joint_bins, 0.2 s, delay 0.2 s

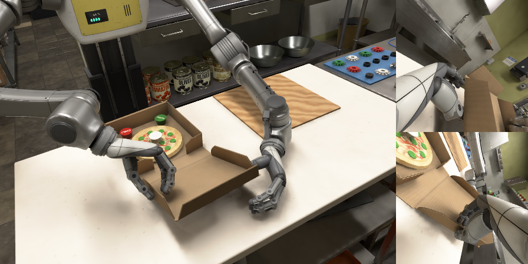R joints 54 47 -64 98 67 -36 -41, 727 -110 83, 51 4 -86, 1 100 5, 18, tips 16 33 135, 25 67 135, 6 68 135, -11 68 131. L joints 42 19 -20 51 112 -36 3, 811 68 52, 6 -99 -14, -100 -6 5, 61, tips 12 -12 134, 25 -89 136, 7 -89 135, -11 -90 132. Torso joints 801. Base. Camera 1192 -208 579, -73 34 -60, 47 88 -8

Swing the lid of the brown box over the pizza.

130 137 132 143 130 120 137 44 128 128 128 128 128 128 128 128 128 128 128 128 128 128 128 128 128 128 128 150 128 128 128 128 128 128 128 128 128 128 128 128 128 128 128 128
